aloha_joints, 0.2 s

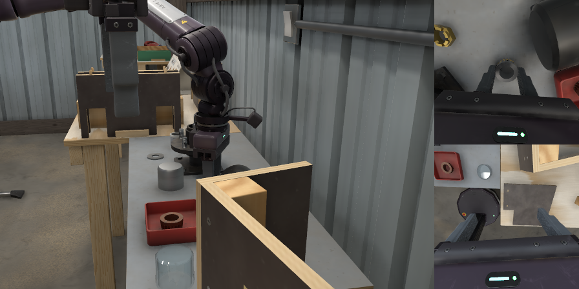R joints -5 135 21 118 -76 45 126, 390 -324 300, 0 0 -100, 14 -99 0, 110. L joints 100 10 -123 75 -62 18 130, 547 61 25, 0 0 -100, -43 -90 0, 39. Torso joints 703. Base. Camera 414 -759 382, 16 94 -31, 99 -17 1
[1.752, 0.173, -2.143, 1.300, -1.087, 0.310, 2.276, 0.36, -0.082, 2.358, 0.367, 2.054, -1.325, 0.785, 2.203, 1.00, 0.703, 0.000, 0.000, 0.000]

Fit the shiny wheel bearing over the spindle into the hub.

[1.761, 0.176, -2.140, 1.307, -1.093, 0.314, 2.273, 0.25, -0.082, 2.357, 0.367, 2.055, -1.325, 0.785, 2.203, 1.00, 0.703, 0.000, 0.000, 0.000]
